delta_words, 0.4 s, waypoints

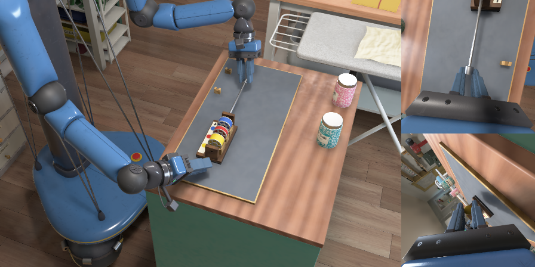R 8 1012 820, 80 36 48, -49 85 19, 20. L 146 1005 1178, 7 90 -42, -91 24 35, 18. Base. Camera 1069, 0 73 68, 100 0 0

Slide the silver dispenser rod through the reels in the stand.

R right 0 close 19 L left 4 near 12 tipaway 0 close 18 B500500500
